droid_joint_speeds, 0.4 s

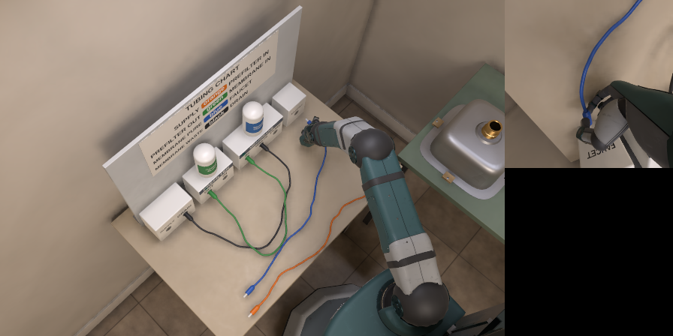R joints 22 69 81 -2 -144, 677 -282 821, 64 -64 -42, -4 52 -85, 4, tips 19 32 107, 20 56 109, 7 45 63. Torso joints 733. Camera 147 403 2287, 32 -26 -91, -62 -79 1

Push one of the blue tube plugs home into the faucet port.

[-0.03, 0.07, -0.17, 0.11, -0.06, 1.00, 0.000, 0.000, 0.000, 0.000, 0.000, 0.000, 0.000, 0.000, 0.000, 0.000]
